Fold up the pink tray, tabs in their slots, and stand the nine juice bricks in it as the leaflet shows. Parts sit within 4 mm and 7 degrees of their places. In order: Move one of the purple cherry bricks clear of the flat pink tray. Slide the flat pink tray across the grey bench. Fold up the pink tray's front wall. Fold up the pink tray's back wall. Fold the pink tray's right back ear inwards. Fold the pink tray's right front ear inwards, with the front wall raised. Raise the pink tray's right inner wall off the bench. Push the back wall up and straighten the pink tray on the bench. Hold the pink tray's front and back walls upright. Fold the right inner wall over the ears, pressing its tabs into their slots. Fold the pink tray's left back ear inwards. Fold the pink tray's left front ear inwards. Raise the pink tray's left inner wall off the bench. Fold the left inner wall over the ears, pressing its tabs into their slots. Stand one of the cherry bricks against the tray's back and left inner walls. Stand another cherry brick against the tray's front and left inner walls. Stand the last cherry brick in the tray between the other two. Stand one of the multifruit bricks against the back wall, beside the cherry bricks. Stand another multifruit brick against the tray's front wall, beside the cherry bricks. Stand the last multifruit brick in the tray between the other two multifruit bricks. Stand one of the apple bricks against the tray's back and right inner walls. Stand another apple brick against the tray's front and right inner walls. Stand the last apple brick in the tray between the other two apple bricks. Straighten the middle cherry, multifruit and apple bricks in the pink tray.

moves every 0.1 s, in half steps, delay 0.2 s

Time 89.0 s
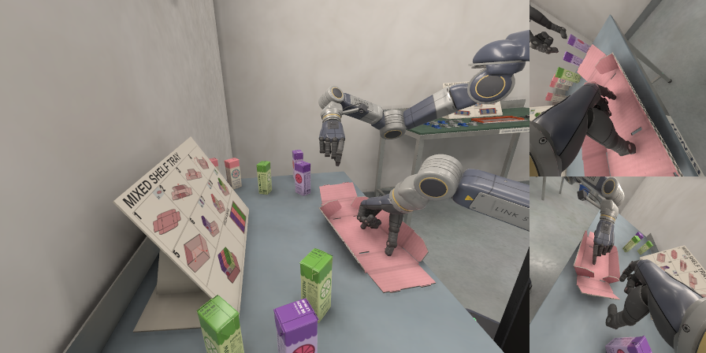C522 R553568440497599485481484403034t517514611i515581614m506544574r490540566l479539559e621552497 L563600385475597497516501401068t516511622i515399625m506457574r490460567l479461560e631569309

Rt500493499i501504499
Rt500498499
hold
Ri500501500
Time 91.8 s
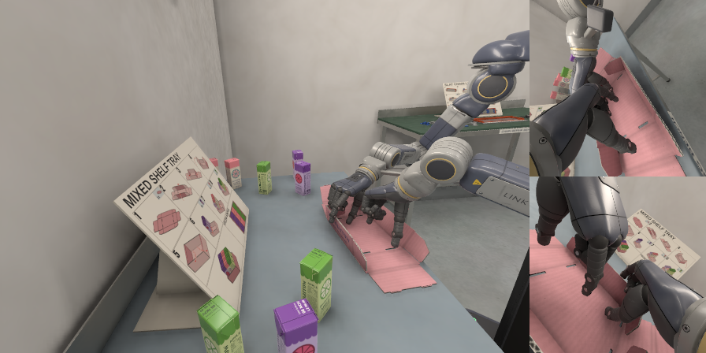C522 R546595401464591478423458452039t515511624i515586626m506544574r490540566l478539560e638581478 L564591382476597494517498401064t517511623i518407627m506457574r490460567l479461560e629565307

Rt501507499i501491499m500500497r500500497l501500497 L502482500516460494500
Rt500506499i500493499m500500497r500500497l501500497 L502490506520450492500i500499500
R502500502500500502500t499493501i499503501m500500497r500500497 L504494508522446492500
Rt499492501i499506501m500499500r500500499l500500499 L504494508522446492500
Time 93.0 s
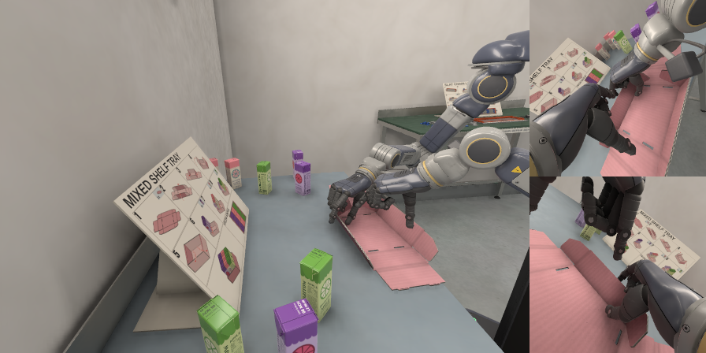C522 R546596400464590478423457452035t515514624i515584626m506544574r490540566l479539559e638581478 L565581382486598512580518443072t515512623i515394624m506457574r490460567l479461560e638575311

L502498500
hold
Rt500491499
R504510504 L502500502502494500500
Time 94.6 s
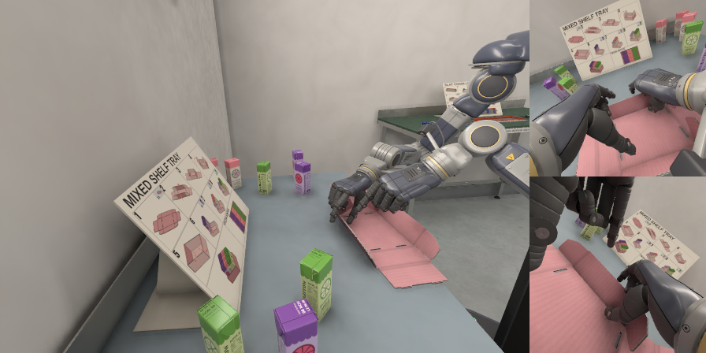C522 R547595401464590477423457453039t515511624i515584626m506544574r490540566l478539560e639581478 L566579385481593531598514517072t515512623i515394624m506457574r490460567l479461560e641583325

hold
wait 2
L498502502
Rt500488499
hold
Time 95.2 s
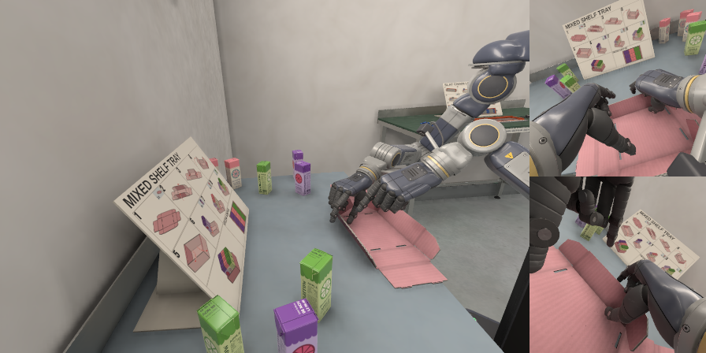C522 R547595401464590477423457453038t515511624i515584626m506544574r490540566l478539560e639581478 L566579385481593531597513520072t515512623i515394624m506457574r490460567l479461560e640583326

L500500500502500500500
hold
Rt499489500
Rt500490500 Lt500502499i501497498m500499503
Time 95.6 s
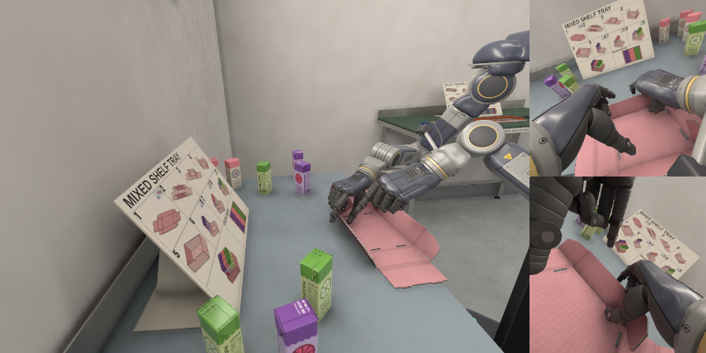C522 R547595401464590478423457452039t515510623i515584626m506544574r490540566l478539560e639581478 L565579386481593531597513520072t515512623i515394624m506457574r490460567l479461560e640583326

Rt500491500 Lt499510496i502489495m499490522r500499511l500500502
Lt500518490i504483490m498458539r497479539l499495526
Rt500491500 Lt501519487i505478485m498427532r496439546l495464545
Rt500492500 Lt503514488m499429511r495414523l492423527
Lt501507493i502492492r500437502l492423499
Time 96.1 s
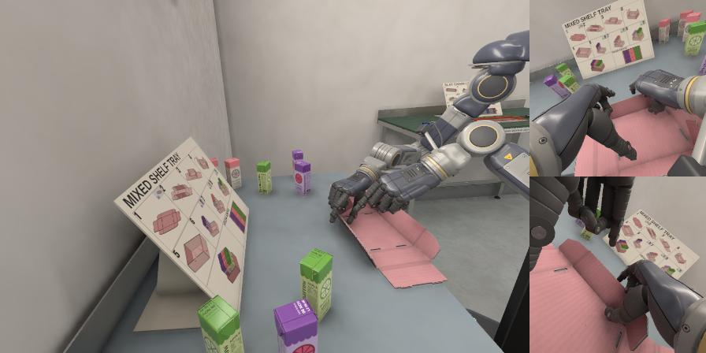C522 R547595401464590478423457452039t515511623i515584626m506544574r490540566l478539560e639581478 L565579386481593531597513520082t515519621i517390622m505452589r490460574l478461562e640583326

Rt501492500 Lt499503497m500482494r502472492l494452479
Lt497501498i500499498m500492496r502488493
Rt502492500 Li500499499r501492495l500495494
R500516500t502493500 Lt499500499
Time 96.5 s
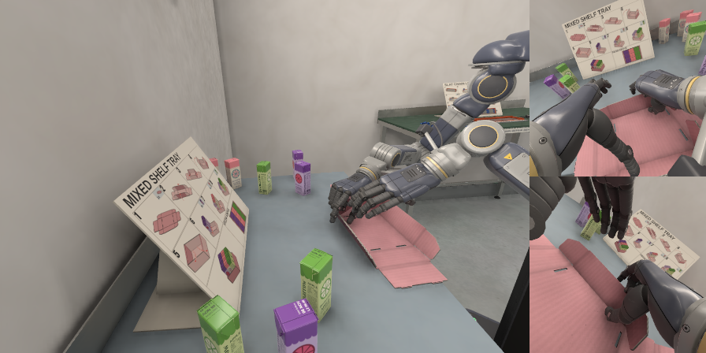C522 R547596401464591478423457452038t515511623i515584626m506544574r490540566l478539560e639581478 L565579386481593531597513520096t517536607i521371608m504374610r487377609l470380590e640583326

R500518500 Ll499497496
R496518498 Lt501500500
R490518496t502494501
R482518494 L500500500
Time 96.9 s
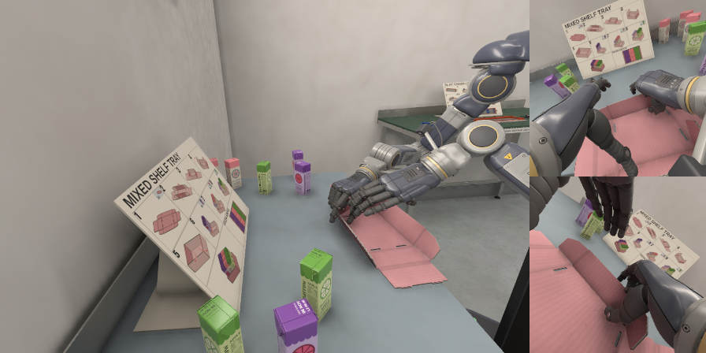C522 R547596401464590478423457452038t516511623i515584626m506544574r490540566l478539560e639581478 L565579386481593531597513520096t514536606i521370607m504370608r488369604l470376584e640583326

R478520492500500500500t501497501
R474522492t500499501
R474522492t499500501
R480522494t498501501
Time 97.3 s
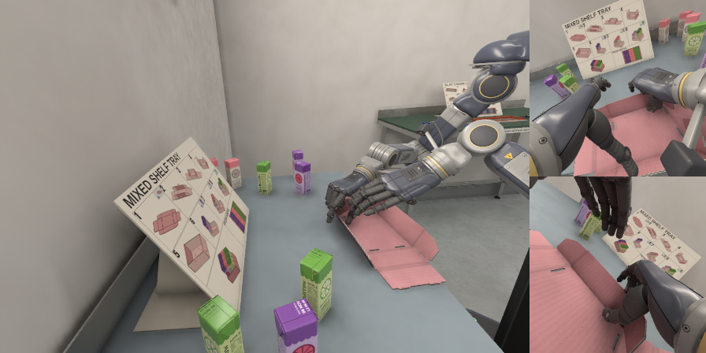C522 R544595401465591478423458452042t519507623i515584626m506544574r490540566l478539560e636579478 L566579386481593531597513520096t515536606i521370607m504370608r488369604l470377586e640583326

R486520496
R490520498
Rt497498501
hold
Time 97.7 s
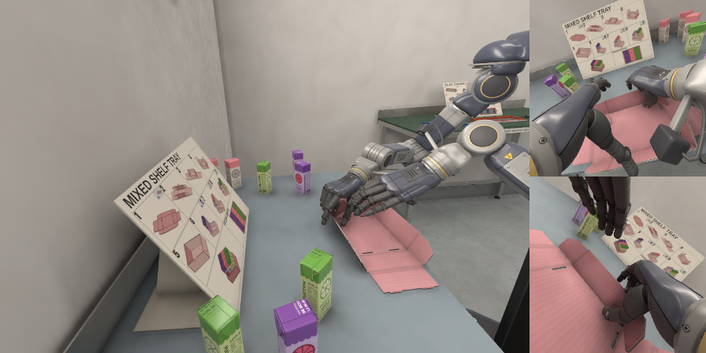C522 R540596399465591478423459452038t520511623i515584626m506544574r490540566l478539560e632577477 L565579386481593531597513520096t515536606i521370607m504370608r488369604l470377586e640583326

Rt496493501
Rt496491500
R504510500502502500500t496483500i500506500
R508500498504504498500t495471499i500515500
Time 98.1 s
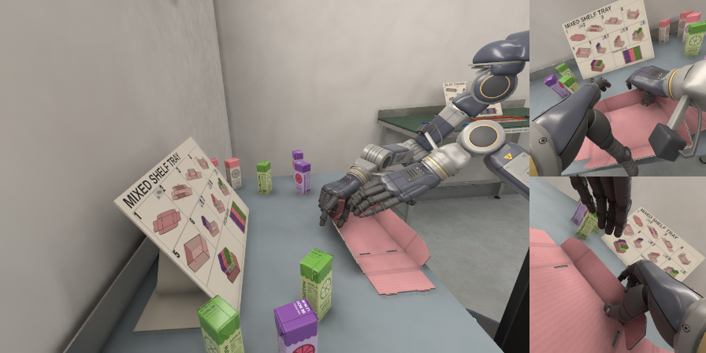C522 R539596399465591477423458452033t520516624i515584626m506544574r490540566l478539560e632578477 L565579386481593531597513520096t515536606i521370607m504370608r488369604l470377586e640583326

R510490498504504496500t496462495i500520498
R512488502502500496500t498463492
R512490504502498498500t500473490
R510490504500496500500t502488494
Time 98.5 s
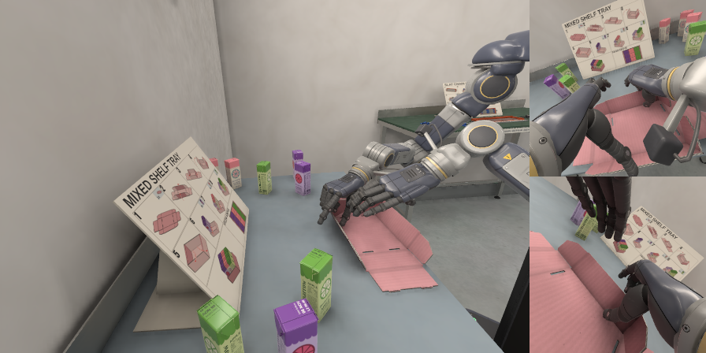C522 R540594399466592480421460453057t516500625i515599625m506544574r490540566l478539560e631578476 L565579386481593531597513520096t515536606i521370607m504370608r488369604l470377586e640583326

R508492504t501506504
R508494502502498498500t500512507
R508496500502498498500t499512506
R508496500500496498500t499506502
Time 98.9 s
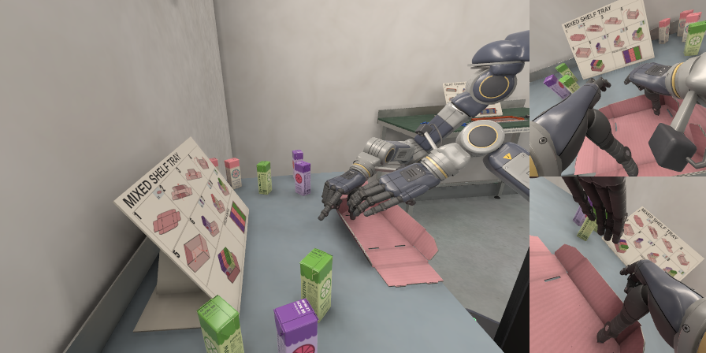C522 R542593400467592480422461451084t517476617i515605624m506544574r490540566l478539560e632577478 L565579386481593531597513520096t515536606i521370607m504370608r488369604l470377586e640583326

R508498502t499503501
R508500504502498498500
R508502504502498498500
R508504502502496498500
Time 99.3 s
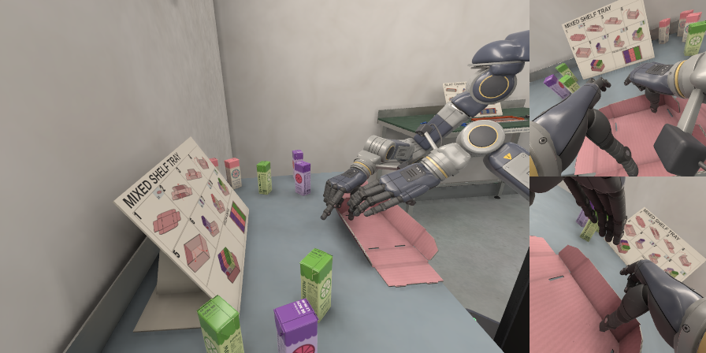C522 R544592400469593480422463450072t516487623i515605624m506544574r490540566l478539560e631577478 L565579386481593531597513520096t515536606i521370607m504370608r488369604l470377586e640583326

R510510500
R508514502502498498500e502498508
R508514502
R506514502500498500500
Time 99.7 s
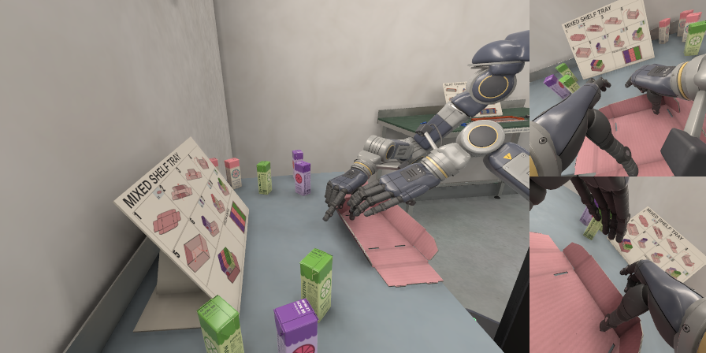C522 R545594401471594480423465447072t515488623i515605624m506544574r490540566l478539560e632577479 L565579386481593531597513520096t515536606i521370607m504370608r488369604l470377586e640583326

R504518500
hold
hold
Rt501497499
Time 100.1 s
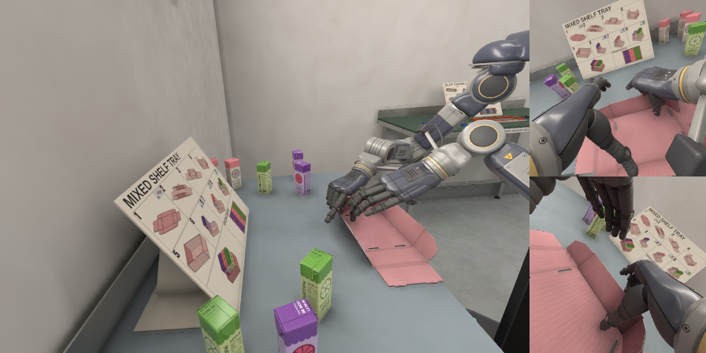C522 R546595401472594480423465446070t515489623i515605624m506544574r490540566l478539560e632576480 L565579386481593531597513520096t515536606i521370607m504370608r488369604l470377586e640583326

hold
R502510502t501497499
R502494502
R506484504498502502500t501496499
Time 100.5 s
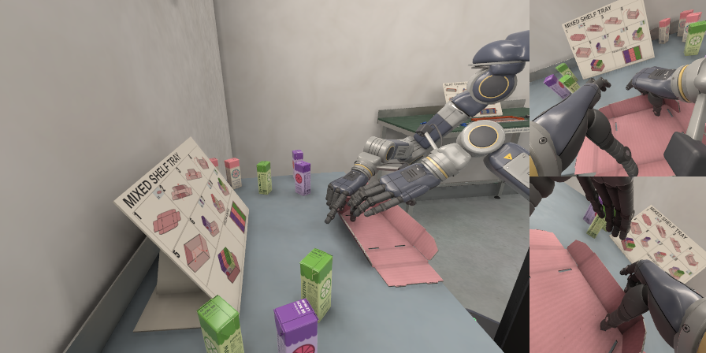C522 R546595401473594481423467446071t515489623i515605624m506544574r490540566l478539560e631576480 L565579386481593531597513520096t515536606i521370607m504370608r488369604l470377586e640583326

R516482512498504502500t500498500
R528490518498504502500t500501500
R534498517
R528506512
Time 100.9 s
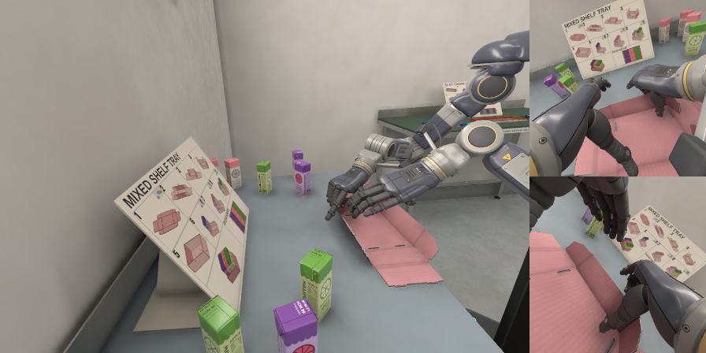C522 R547593402473594481422467447074t515486622i515605624m506544574r490540566l478539560e633577481 L565579386481593531597513520096t515536606i521370607m504370608r488369604l470377586e640583326

R516516506
R508522502
R504520502
R500520500502500500500
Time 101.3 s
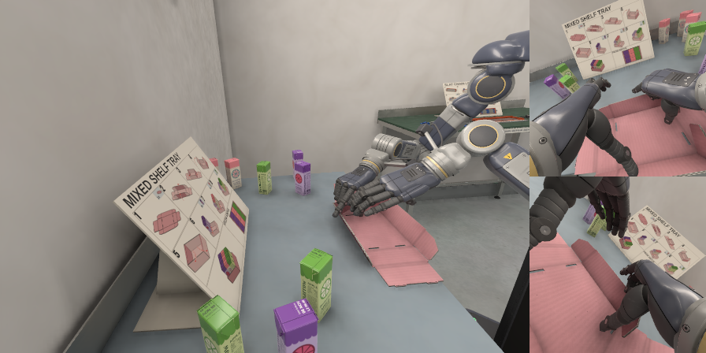C522 R553594405472594481422466448072t515488623i515605624m506544574r490540566l478539560e640580481 L565579386481593531597513520096t515536606i521370607m504370608r488369604l470377586e640583326

R490520496
R482520494
R476520494
R474518492
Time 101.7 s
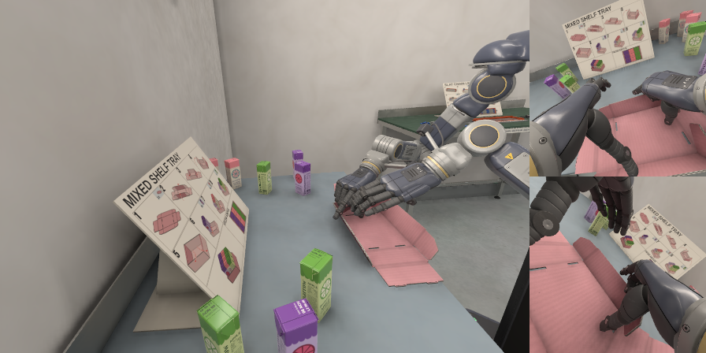C522 R553595405472594482421467448073t516486622i515605624m506544574r490540566l478539560e639580481 L566579386481593531597513520096t515536606i521370607m504370608r488369604l470377586e640583326

R474516492t497508502
R480516492t497509503e496498498
R488516494t497510503
Rt497510503
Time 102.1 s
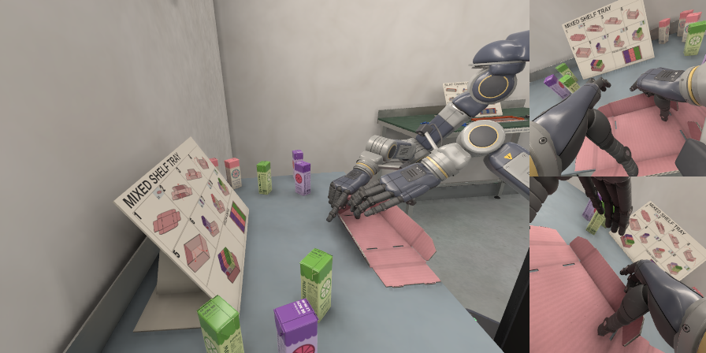C522 R548595403474595482421469447077t517482621i515605624m506544574r490540566l478539560e634577480 L565579386481593531597513520096t515536606i521370607m504370608r488369604l470377586e640583326

R496516500t498512503
Rt498513503
hold
hold
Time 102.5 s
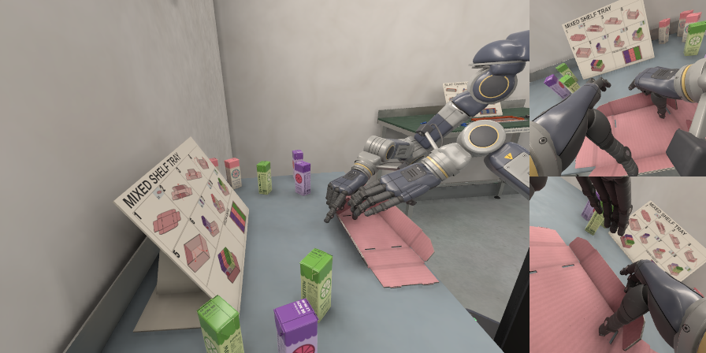C522 R547595403474595482421469448078t515482621i515605624m506544574r490540566l478539560e632576480 L565579386481593531597513520096t515536606i521370607m504370608r488369604l470377586e640583326

Rt498507501
hold
R502518502t499513503i500495502
R512522510496500508500t500519502i500489501
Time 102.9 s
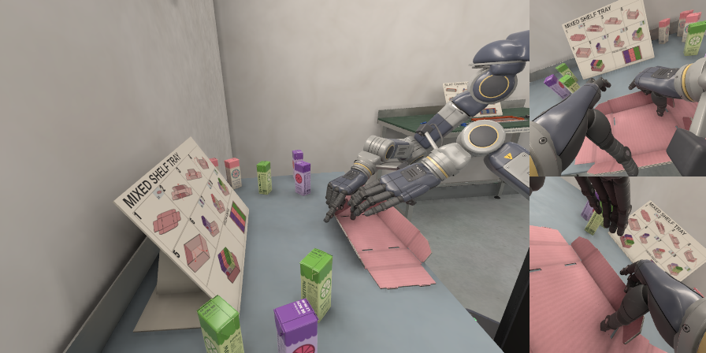C522 R546595403474595482421469448071t514488623i515605624m506544574r490540566l478539560e632576480 L565579386481593531597513520096t515536606i521370607m504370608r488369604l470377586e640583326

R522524514494500510500i500489501
R520526514494500510500t500514501i500488500
R512526510494502510500t500506501i500497501
R510526508494504510500t501515501i501482502m500500498r500500498l501501498
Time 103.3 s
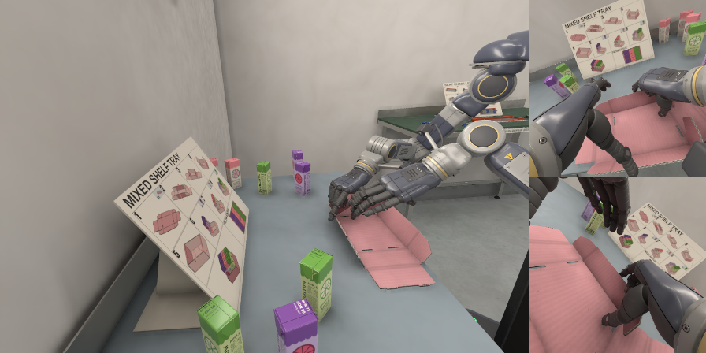C522 R549595405472594481421466448055t514500624i515596625m506544574r490540566l478539560e636578481 L565579386481593531597513520096t515536606i521370607m504370608r488369604l470377586e640583326

R510526506496506508500t501529497i502468498m500500497r500500497
R506526504496504506500t502536493i503458493m500500497l501500497
R502518500496504506500t502526494i503469493m500500497r500500497l501500497
R504514502t499483502i499509500m500499504r500500502l500500502
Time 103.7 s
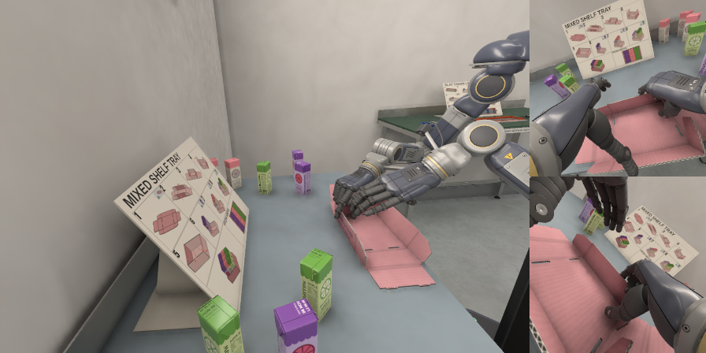C522 R552596407467592480422461452030t515518625i515581627m506544572r490540565l479539558e644583480 L565579386481593531597513520096t515536606i521370607m504370608r488369604l470377586e640583326

Rt498470505i499522501m500500508r500500502l500500502
Ri499526501
Rt500485501i500517499m500501504r500500501l500500501
Rt500482501i500501500m500501500
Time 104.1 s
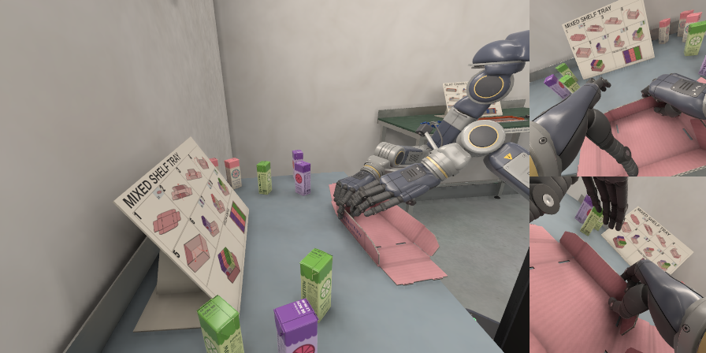C522 R552597407464591479422458454020t515525624i515576625m506543573r491540565l479539558e648585478 L565579386481593531597513520096t515536606i521370607m504370608r488369604l470377586e640583326

R502500500500500500500t500479501i500494501m500500499
Rt500477501i500493501m500500498
R502504500t499478500i500496500
Rt499479499
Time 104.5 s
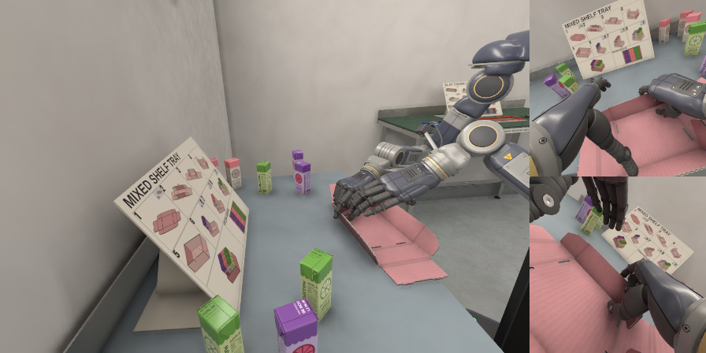C522 R552596407464591478422458454031t516520624i515587625m506544576r491540566l479539559e648584479 L565579386481593531597513520096t515536606i521370607m504370608r488369604l470377586e640583326

Rt499480499
Rt499481499
Rt499481499
hold
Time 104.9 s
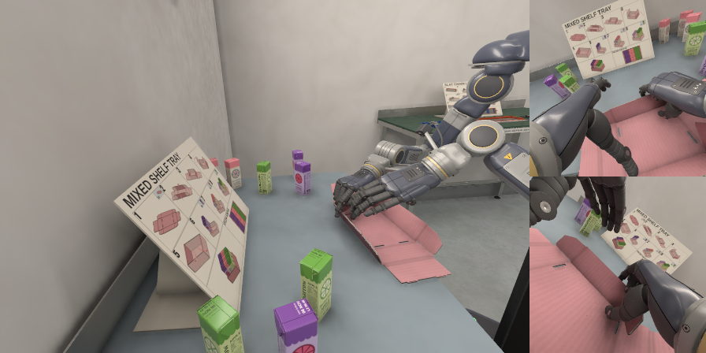C522 R552595407463590478422457454036t516513624i515583625m506544574r491540566l479539559e648584479 L565579386481593531597513520096t515536606i521370607m504370608r488369604l470377586e640583326

R502518500t499481498
R498524500
R494524498
R486522494
R478524492
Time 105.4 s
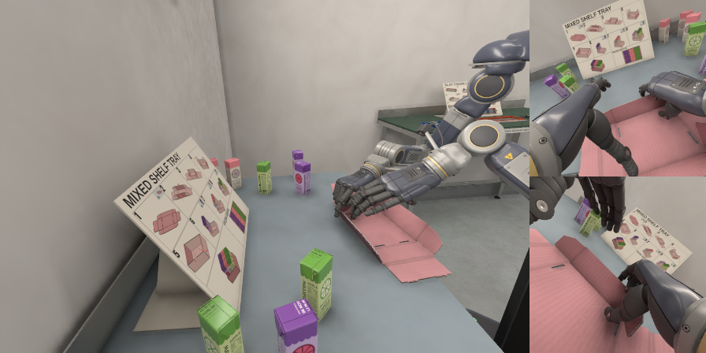C522 R551595407463590478422457454039t516510624i515583625m506544574r491540566l479539559e647584479 L566579386481593531597513520096t515536606i521370607m504370608r488369604l470377586e640583326

R472526490t499488499
R470528490t499495500
R468530490t498502500
R468532490t497509500
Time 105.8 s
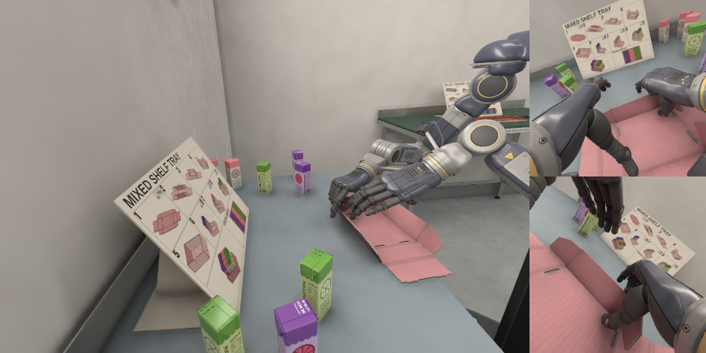C522 R547594405465591478422459454053t517496622i515583625m506544574r491540566l479539559e641582479 L566579386481593531597513520096t515536606i521370607m504370608r488369604l470377586e640583326

R472530490t497511500
R478528492t498509500
R484524496t498506500
Rt499503501
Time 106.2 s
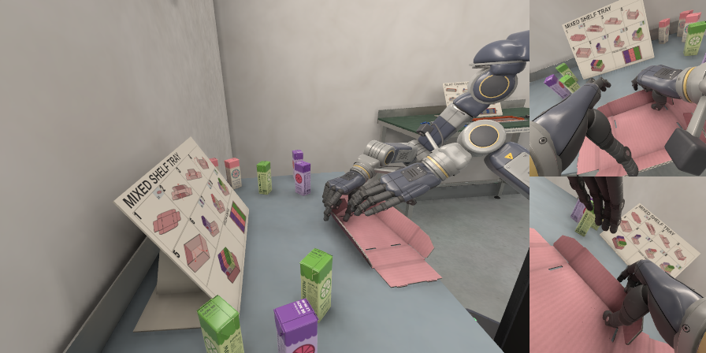C522 R543595404466592479421460453043t516506622i515583625m506544574r491540566l479539559e636579478 L566579386481593531597513520096t515536606i521370607m504370608r488369604l470377586e640583326

R496518498t498502501
hold
Rt499499501
Rt498498502
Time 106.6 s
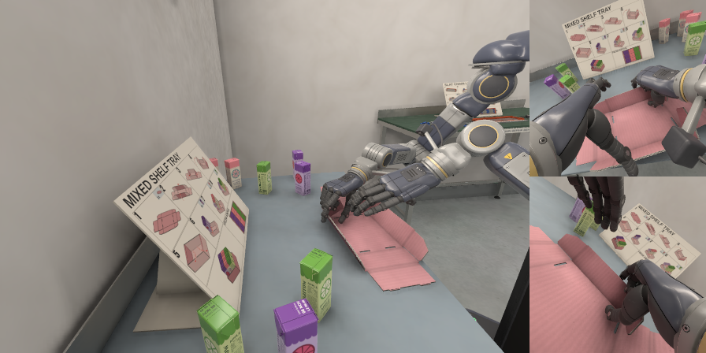C522 R541596403465591478422459454035t516514622i515583625m506544574r491540566l479539559e635579478 L565579386481593531597513520096t515536606i521370607m504370608r488369604l470377586e640583326

R498508498t499497502 L504516502
R498502498 L508540506500502502500
R500496498502498498500t499496501 L510548504500502506500
R502494498508496490500t498496501 L510544500500498508500
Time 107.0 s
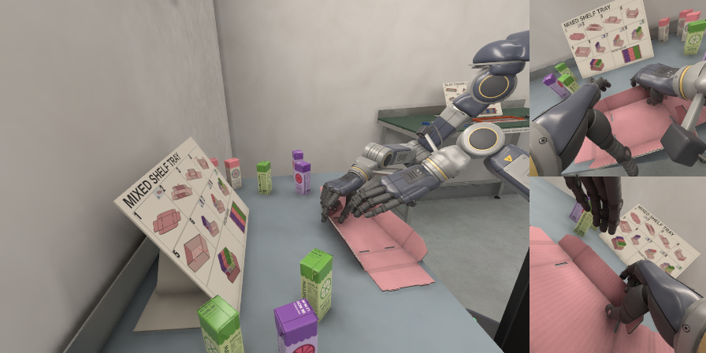C522 R541596403465591478422459454034t516515623i515583625m506544574r491540566l479539559e636579478 L566582386481593531597513520096t515536606i521370607m504370608r488369604l470377586e642583326

R504490498510496486500t499496501 L508534498498498508500
R506486498510496484500 L506524500498498506500
R508488498510494484500 L504512500
R506488496510494484500t500501500
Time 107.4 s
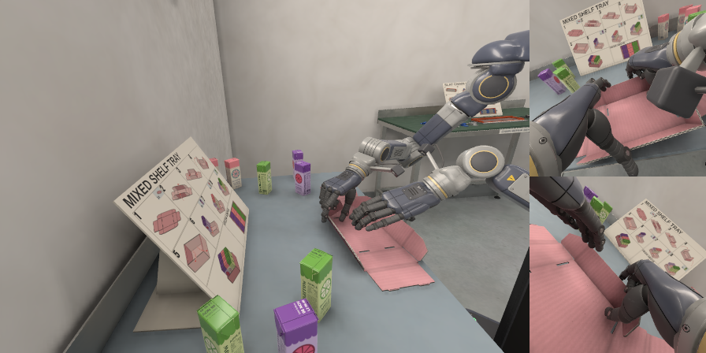C522 R542595403473595483420468450039t515510624i515583625m506544574r491540566l479539559e631576479 L567591386476592530596519520096t515536606i521370607m504370608r488369604l470377586e654589330

R504492498508496488500t500501500
hold
L502500500
hold
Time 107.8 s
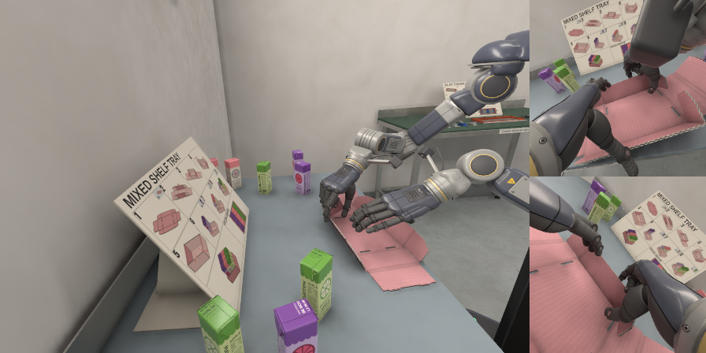C522 R543593403483598489419480445039t515510625i515583625m506544574r491540566l479539559e623570479 L567592386475592530596519521096t515536606i521370607m504370608r488369604l470377586e657590331

hold
hold
R498498504500488502500e494488512 L500500498
R496496508498478502500 L496498498
R498496512498474502500 L494498498
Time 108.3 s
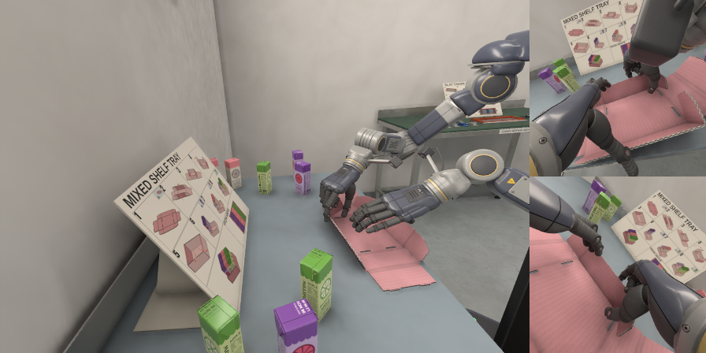C522 R543593403483598489419480445039t515510625i515583625m506544574r491540566l479539559e623570479 L567592387475592530596519521096t515536606i521370607m504370608r488369604l470377586e657590331

R502498510498474502500 L494498500
R506496506498482502500 L490494498
R512494502 L488490498
R516496500500498500500 L486490498
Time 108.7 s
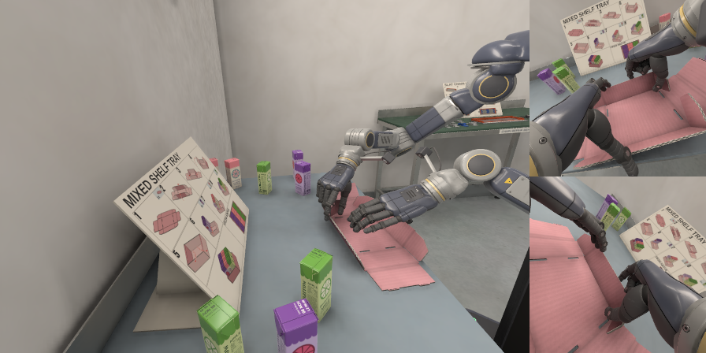C522 R542593405484597484432478430039t515510625i515584625m506544574r491540566l479539559e622567483 L565591386475592530596519521096t515537606i521370607m504370608r488369604l470377586e655589331

R518496500 L484492496500500502500
R516496502 L486494496e480490488
R514498502 L488494498
L494496498t499500500
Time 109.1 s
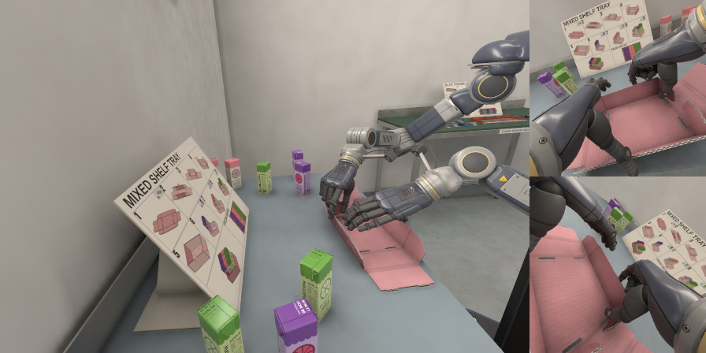C522 R545592405484597484433477429039t515510625i515584625m506544574r491540566l479539559e624567485 L562590386475592530596520520096t516537606i521370607m504370608r488369604l470377586e651588329

Ri501499500
hold
Ri501498500
hold
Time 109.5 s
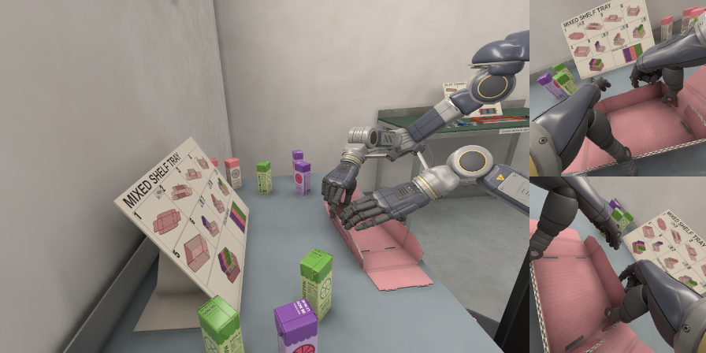C522 R546592406484597484433477429039t515510625i515584625m506544574r491540566l479539559e625568485 L560589385475592530596520520096t515537606i521370607m504370608r488369604l470377586e648586327

hold
R504498498
Lt500499501
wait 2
R504500500 L498510500502506492500t501499500
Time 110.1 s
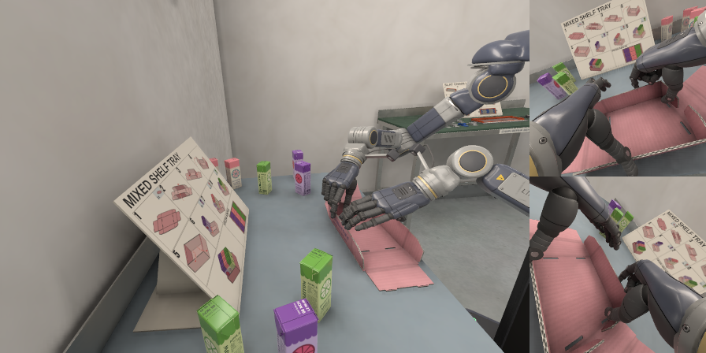C522 R546592406484597484433477429038t515510625i515583625m506544574r491540566l479539559e625568485 L560589385475592530596520520096t515537606i521370607m504370608r488369604l470377586e648586327

L496518502502512482500
L496522500502514480500
R500496498i500499501 L496522500502514482500
R498478498500502500500 L498516498500508490500t498498502
